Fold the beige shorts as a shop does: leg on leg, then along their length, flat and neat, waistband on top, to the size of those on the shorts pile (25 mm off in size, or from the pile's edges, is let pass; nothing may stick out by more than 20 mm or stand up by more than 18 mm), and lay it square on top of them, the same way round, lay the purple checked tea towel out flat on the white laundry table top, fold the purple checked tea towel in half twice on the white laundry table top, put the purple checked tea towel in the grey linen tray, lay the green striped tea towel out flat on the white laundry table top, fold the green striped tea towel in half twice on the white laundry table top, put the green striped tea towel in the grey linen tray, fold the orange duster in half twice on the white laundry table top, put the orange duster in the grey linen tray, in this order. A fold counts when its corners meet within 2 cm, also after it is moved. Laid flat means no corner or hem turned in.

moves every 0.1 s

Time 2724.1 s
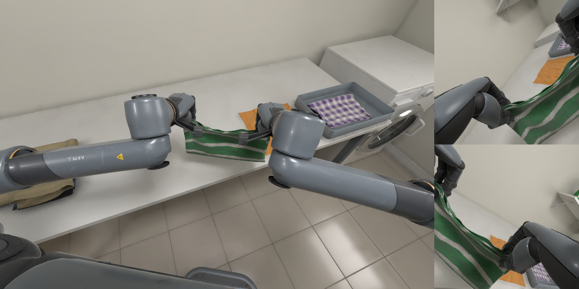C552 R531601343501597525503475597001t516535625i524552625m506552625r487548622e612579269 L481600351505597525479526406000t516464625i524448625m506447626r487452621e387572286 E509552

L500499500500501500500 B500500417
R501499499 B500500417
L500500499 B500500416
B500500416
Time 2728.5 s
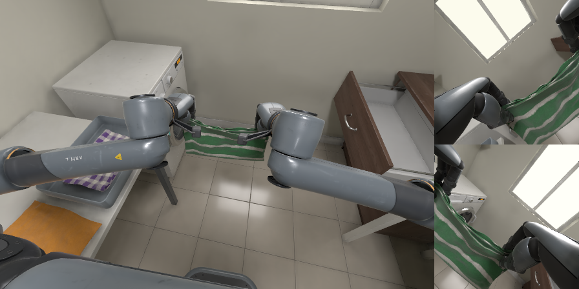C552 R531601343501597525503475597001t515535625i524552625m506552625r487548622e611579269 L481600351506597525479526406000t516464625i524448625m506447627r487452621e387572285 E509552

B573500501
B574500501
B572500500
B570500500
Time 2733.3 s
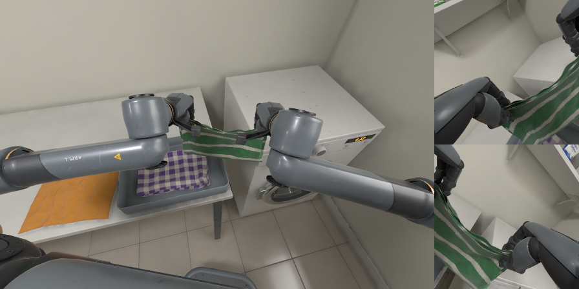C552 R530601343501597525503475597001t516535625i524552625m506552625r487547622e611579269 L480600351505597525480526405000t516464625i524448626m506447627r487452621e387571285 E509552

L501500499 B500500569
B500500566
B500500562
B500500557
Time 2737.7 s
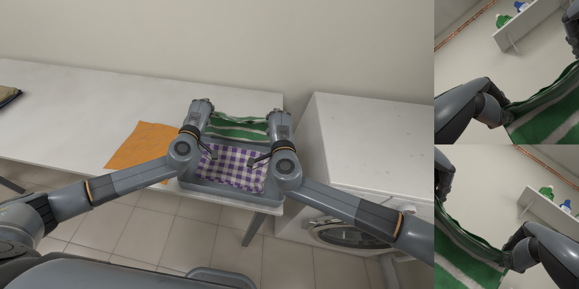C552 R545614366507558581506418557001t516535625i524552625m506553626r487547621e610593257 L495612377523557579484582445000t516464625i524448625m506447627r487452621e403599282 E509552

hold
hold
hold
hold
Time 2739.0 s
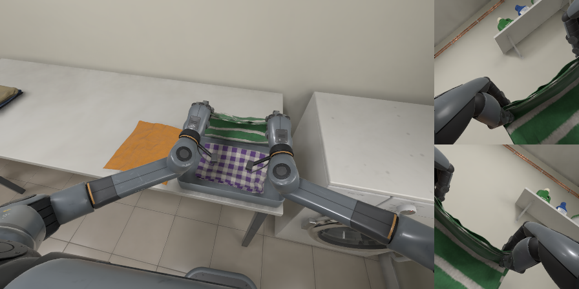C552 R545616366509552585505415552001t516535625i524552625m506553626r487547621e608594257 L495615378524552582485585450000t516464625i524448625m506447627r487452621e403600281 E509552

R500514498508500499500 L500513498508501498500
R500514498508500500500 L500513498507501498500
R500513498506500500500 L499512498506500498500
R500512497505500499500 L499511497506500499500
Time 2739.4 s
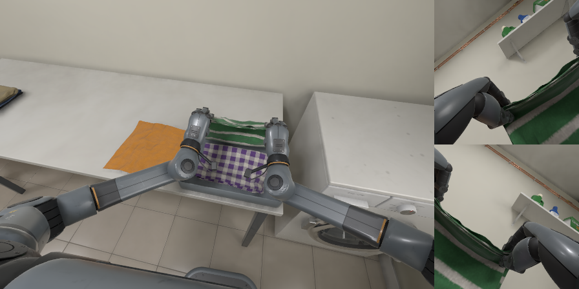C552 R545622365509543590504410542000t516535625i524552625m506553626r487547621e606597257 L495621377526543587488590459000t516464625i524448625m506447627r487452621e405602280 E509552

R499511495505500499500 L499511495505500499500
R499511493504500500500 L499511493504500499500
R499510492503500500500 L499511492503500499500
R498510492503500500500 L498510491503501499500
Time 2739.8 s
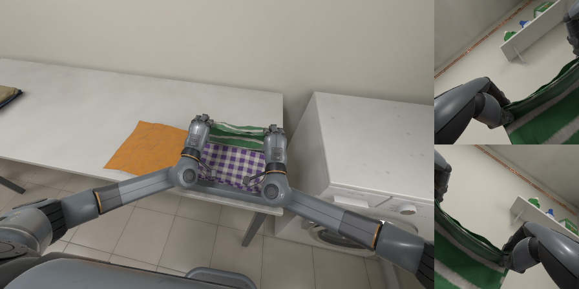C552 R544626363509537592504407537000t516535625i524552625m506553626r487547621e604599257 L494625374526537589489593465000t516464625i524448625m506447627r487452621e406603280 E509552

R498510491503500500500 L498510491
R498511491 L498509492501500500500
R498520490 L499511494
R501502504499500500500 L502500506
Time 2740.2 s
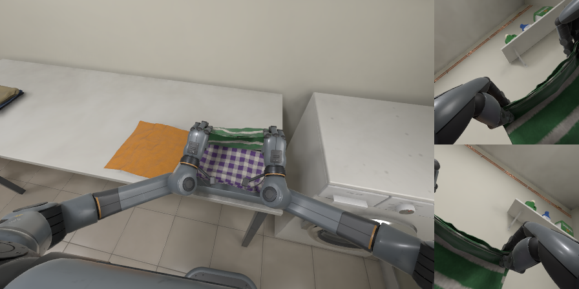C551 R544625363509533594504406533000t516535625i524552625m506553626r487547621e603600258 L494629371527535590489594466000t516464625i524448625m506447627r487452621e406604280 E509552

hold
R501502502
R502502499500500500500
hold
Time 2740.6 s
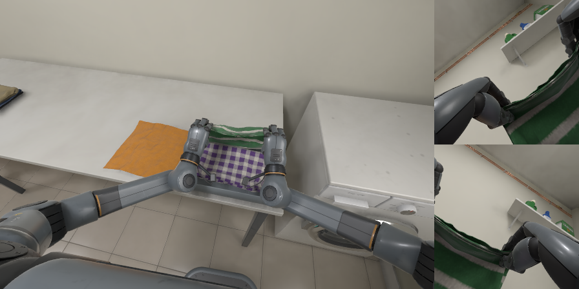C552 R544625362509533594504406533000t516535625i524552625m506553626r487547621e604600257 L494627372527535590489593466000t516464625i524448625m506447627r487452621e406604279 E509552

L501499500
L502500500
L502500500
hold
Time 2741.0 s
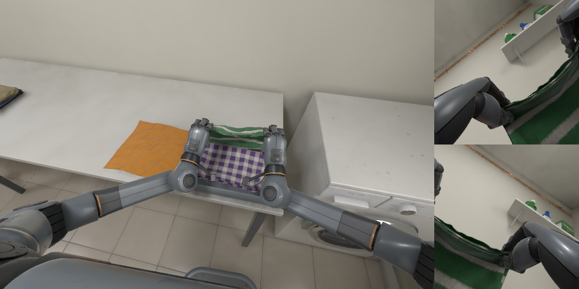C552 R544625362509533594504406533000t516535625i524552625m506553626r487547621e603600257 L494627372527535590489593466000t516464625i524448625m506447627r487452621e406604279 E509552

hold
hold
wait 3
R501503499498500500500 L500499501498500500500
R502503499497500500500 L500499501497500501500
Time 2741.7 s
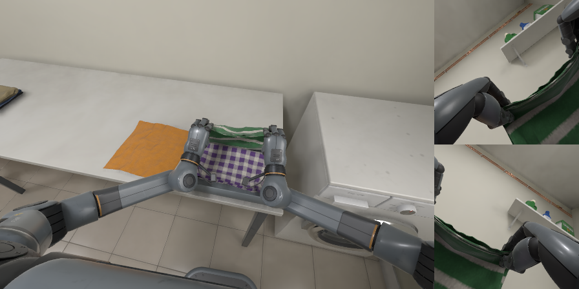C552 R544625362509534594504406534000t516535625i524552625m506553626r487547621e604600257 L494627372527537589489593465000t516464625i524448625m506447627r487452621e406604279 E509552

R501501499496500500500 L500498500497500501500
R500499500495500500500 L500497500496500501500
R499499500494500500500 L500497501495500501500
R500499500494500500500 L500497501494500502500
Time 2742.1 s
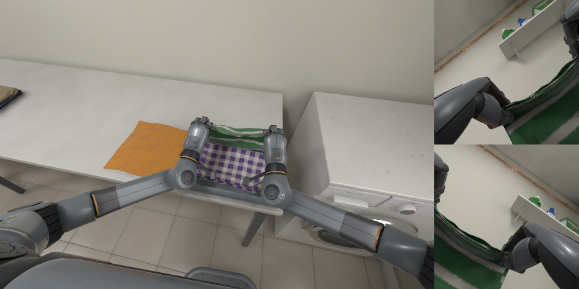C552 R544626362509540591504408540000t516535625i524552625m506553626r487547621e604600255 L494626372526542587488591460000t516464625i524448625m506447627r487452621e405603278 E509552

R501500500494500501500 L500497501495500502500
R501500499494500501500 L501497501495500501500
R500501499494500500500 L501498501495500501500
R500500499495500500500 L500497501495500501500
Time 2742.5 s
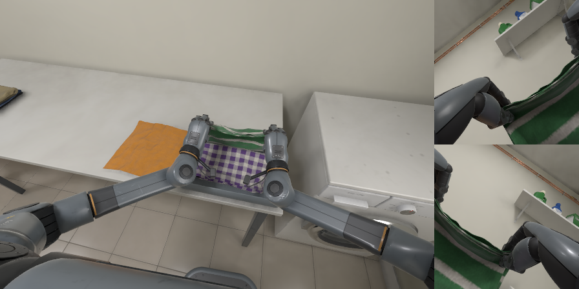C552 R544626362508549587505413548000t516535625i524552625m506553626r487547621e606599254 L494625373525549583486587453000t516464625i524448625m506447627r487452621e404603277 E509552

R500500500495500500500 L500498500495500501500
R500500500496500500500 L500498500496500501500
R500500500497500500500 L500498501497499501500
R500500500498500501500
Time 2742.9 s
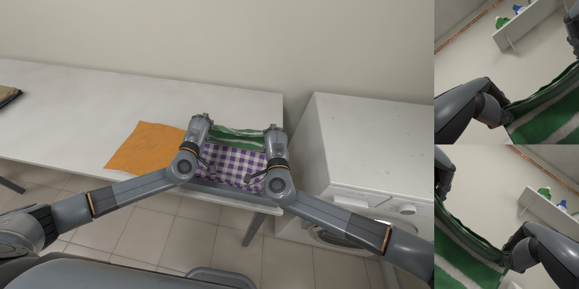C552 R544626361508555583505416555000t516535625i524552625m506553626r487547621e607598254 L494625373524556580484583447000t516464625i524448625m506447627r487452621e403603277 E509552

L500500500499500501500
hold
hold
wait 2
R501500499
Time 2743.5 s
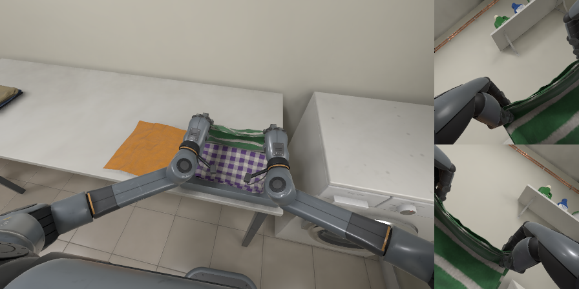C552 R544626362508556583506417555000t516535625i524552625m506553626r487547621e607598254 L494625373524556579484583446000t516464625i524448625m506447627r487452621e403603277 E509552

R501501499
hold
hold
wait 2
R499501499499500500500 L500502498
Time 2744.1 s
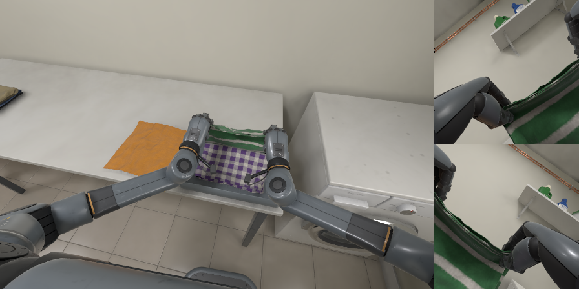C552 R544627361508556583506417555000t516535625i524552625m506553626r487547621e607598253 L494625373524556579484583446000t516464625i524448625m506447627r487452621e403603277 E509552

R499503497498500500500 L499504496499500500500
R498506495497500500500 L498507495498500500500
R498507494497500500500 L498508494498500501500
R497507494497500500500 L498509493497500501500
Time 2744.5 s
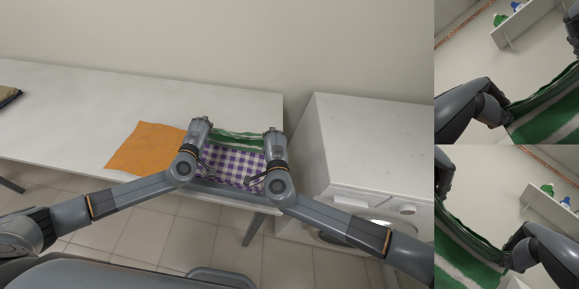C552 R544629359508559581506419558000t516535625i524552625m506553626r487547621e607599252 L494628371523558578483581444000t516464625i524448625m506447627r487452621e403603275 E509552

R497508494497500500500 L498509493
R498508493497500500500 L499509492498500500500
R498508493498500500500e501499498 L499509492498499501500
R499508492498500500500 L499508492498499501500
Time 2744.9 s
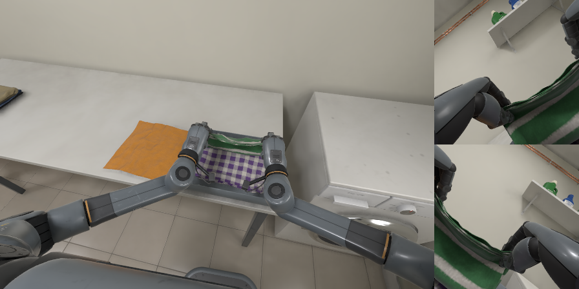C552 R542633356508562578506422562000t516535625i524552625m506553626r487547621e606600251 L493632368522561576483579441000t516464625i524448625m506447627r487452621e402604273 E509552

R499508492 L498509492498500500500
R498509491498500500500 L498509491
R498508491 L498508491499500501500
R498508491499500500500 L498508491498500501500
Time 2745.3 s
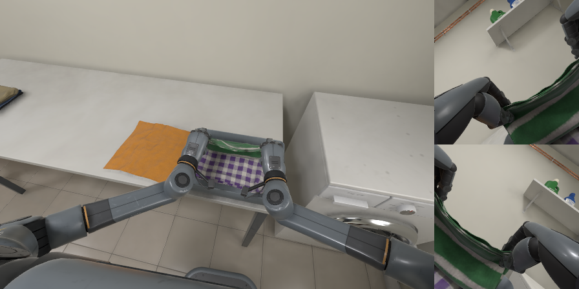C552 R542637353508564577506423564000t516535625i524552625m506553626r487547621e606600249 L492636364522563575482578440000t516464625i524448625m506447627r487452621e401604271 E509552

R498508491499500500500 L498508491
R498508491499500500500 L498507491e497498498
R498508491 L498507491499500500500
R498508491499500500500 L498508491
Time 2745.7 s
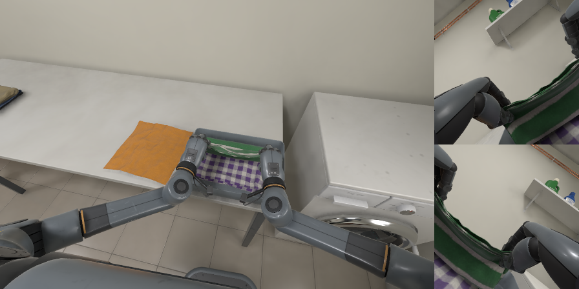C552 R541640349508565576506424565000t516535625i524552625m506552625r487547621e606602247 L491639360522564573482576438000t516464625i524448625m506447627r487452621e400604269 E509552

R498507491 L498508490
R498506490499500500500 L498507490
R498507490 L498506490499500500500
R498507490499500500500 L498506490498500501500
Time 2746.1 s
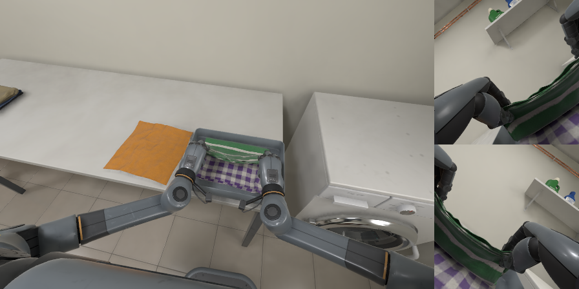C552 R540643345508566575506425566000t516535625i524552625m506552625r487547621e606603245 L490642356522565573482576438000t516464625i524448625m506447627r487452621e399604267 E509552

R498506490498500501500 L498506490498500501500
R497506490498500501500 L498506490498500500500
R497506490498500500500e502499498 L498506490498500501500
R498505491498500500500 L498505491498500501500
